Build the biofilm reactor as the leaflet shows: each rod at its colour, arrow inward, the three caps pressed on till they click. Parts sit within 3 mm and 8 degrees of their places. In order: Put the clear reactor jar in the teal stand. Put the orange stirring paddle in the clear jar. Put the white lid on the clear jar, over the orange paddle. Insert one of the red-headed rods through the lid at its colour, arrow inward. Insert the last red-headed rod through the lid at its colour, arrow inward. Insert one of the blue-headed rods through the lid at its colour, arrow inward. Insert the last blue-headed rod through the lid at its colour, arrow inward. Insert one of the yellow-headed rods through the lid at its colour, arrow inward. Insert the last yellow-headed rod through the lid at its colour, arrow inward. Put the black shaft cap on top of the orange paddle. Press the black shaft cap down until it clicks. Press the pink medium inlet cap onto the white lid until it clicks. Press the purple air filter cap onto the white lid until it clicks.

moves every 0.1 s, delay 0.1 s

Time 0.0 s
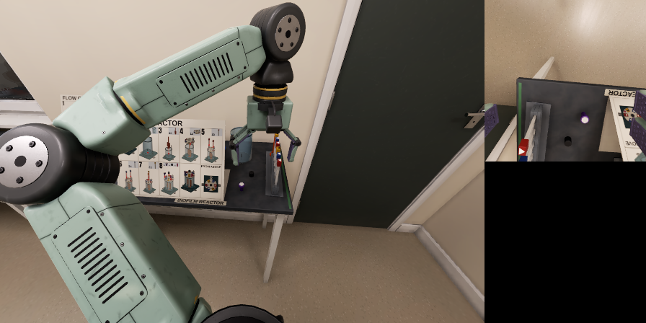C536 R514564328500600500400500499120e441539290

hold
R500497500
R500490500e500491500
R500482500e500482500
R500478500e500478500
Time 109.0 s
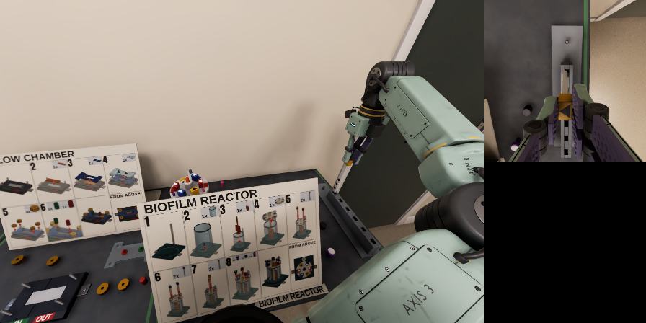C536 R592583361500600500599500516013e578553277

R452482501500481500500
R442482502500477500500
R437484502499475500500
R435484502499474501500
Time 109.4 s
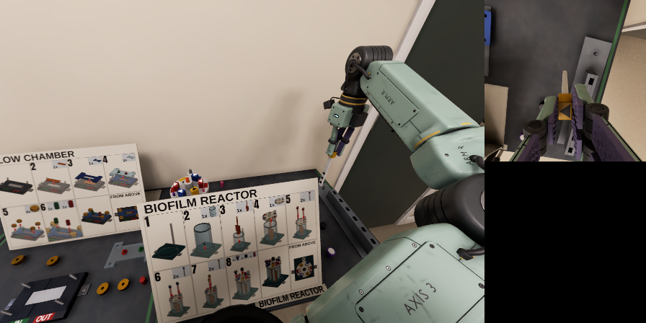C536 R573576362501600501591499541013e576549278

R436485502500474501500
R435485503500473501500
R434484503500473500500
R435484502500474501500
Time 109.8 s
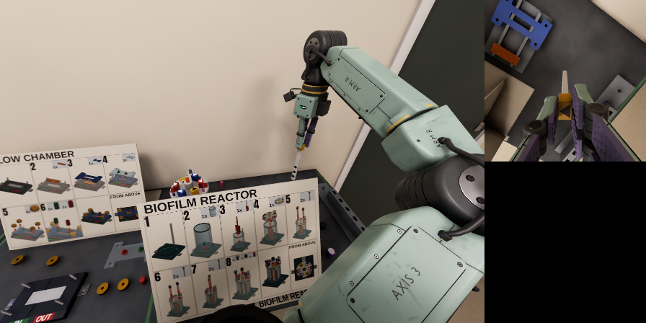C536 R545569362500600501568499573013e571546284

R435485502500474501500
R437485502500475500500
R436485502501474500500
R435486502501474500500
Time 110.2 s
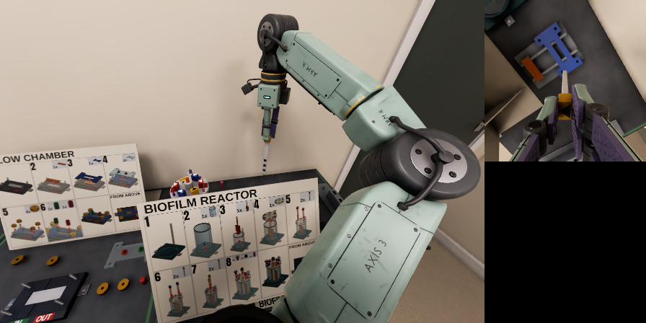C536 R517562363500600501535499593013e560542295

R436488502500474501500
R435488501500474501500
R435490500501474500500e460492521
R435492499502474500500e458492518
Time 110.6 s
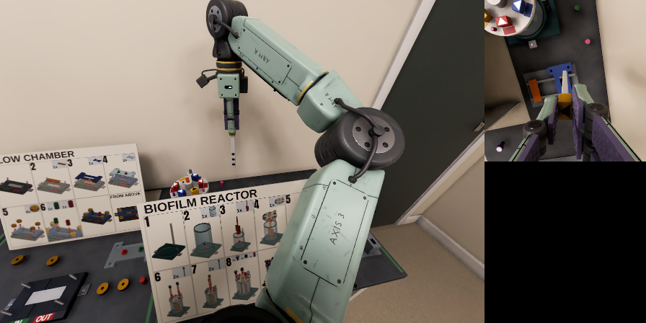C536 R489557363500600501497499600013e545539306

R435494499502474501500
R438496499502475501500
R447498495502478500500
R456499489501481500500
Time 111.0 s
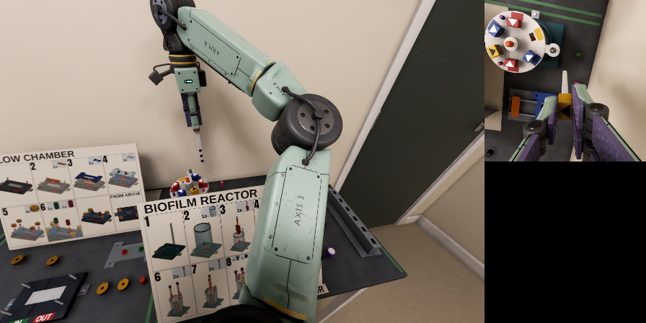C536 R462554363499600503459497591013e526537314

R472499481499485500500e486497502
R484500475498487499500e497495498
R493501477497491499500e503496496
R499501483497495500500e504498497
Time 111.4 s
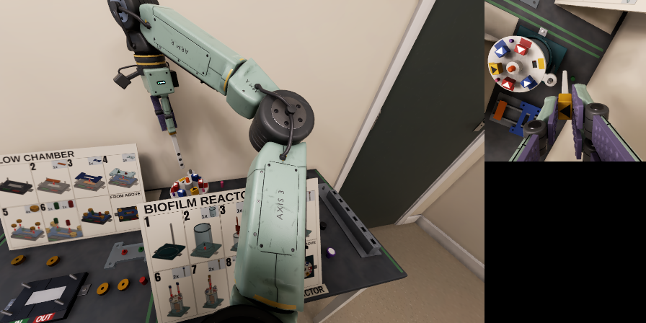C536 R448554355499600502438498578013e518536315

R501501492498498500500
hold
hold
hold
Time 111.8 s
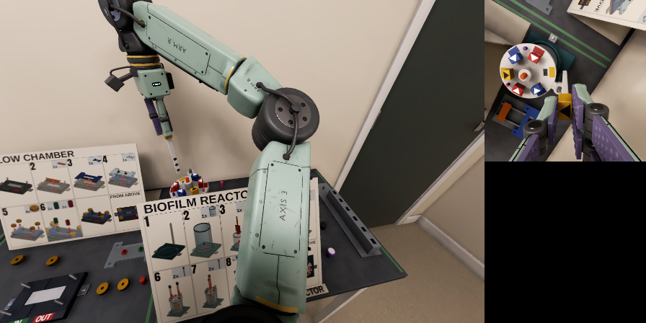C536 R447554350500600500434500575013e519535314

R503500497
R506500492
R511500486501499500500
R514500482
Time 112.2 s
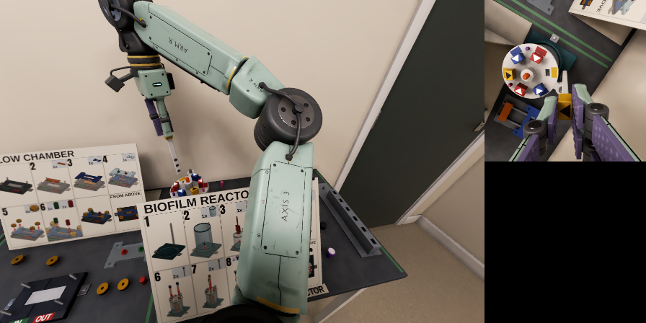C536 R449554349500600500434500575013e521535314

R512499484
R507500490499499500500
R503504495
R501507499
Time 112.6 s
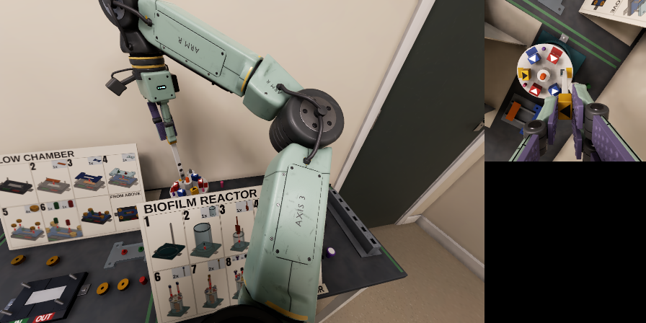C536 R453554343500600501433499575013e527535312

R500508500
R500507500
R500504500
hold
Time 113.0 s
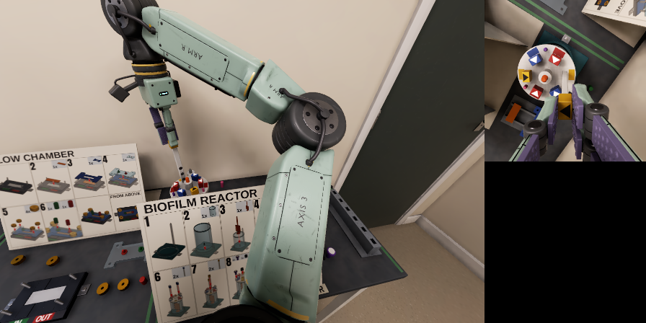C536 R454557342500600500433500574013e529536312

hold
R500506500
R500513500
R500524500
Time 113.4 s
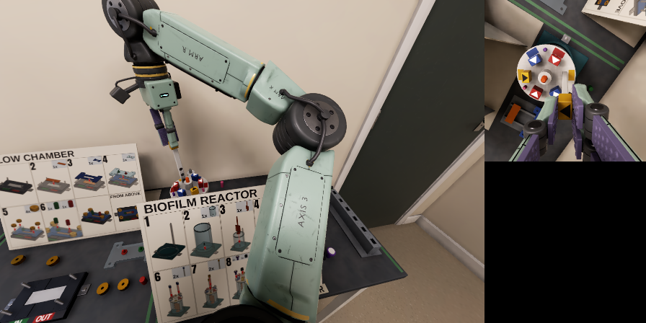C536 R454558342500600500433500574013e529537312

R500533500
R500541500
R500545500500500500500
R500544500
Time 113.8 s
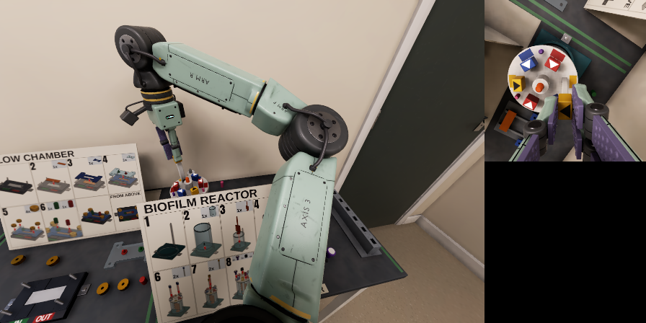C536 R454571342500600500433500574013e533543315

R500537500
R500526500
R500515500500500500510
R500507500500500500506
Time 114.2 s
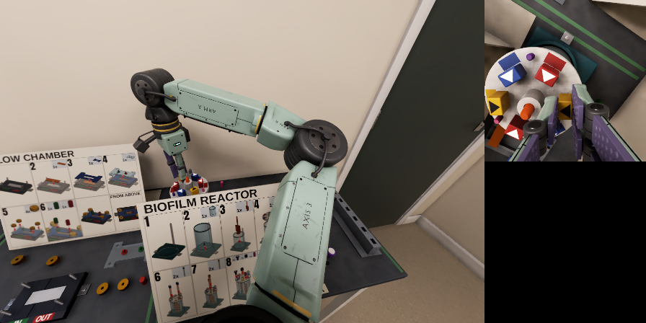C536 R454587342500600500433500574013e537550317

R501503500
hold
hold
R500501500
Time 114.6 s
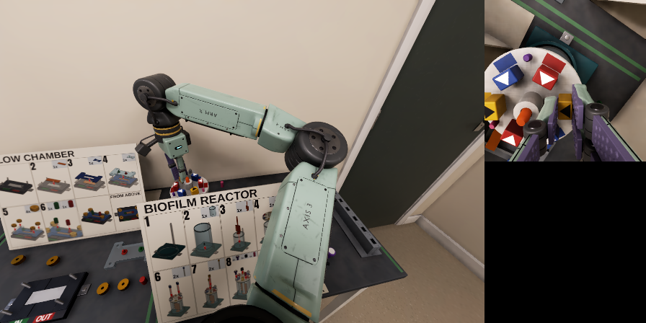C536 R454589343500600500433500574015e537551317

hold
hold
R500492500
R500484500
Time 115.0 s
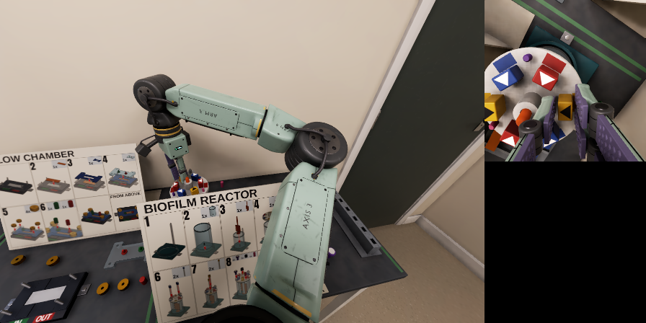C536 R454589342500600500433500574019e537551317

R500475500
R502472500
R511476499500499500500
R524483499500498500500
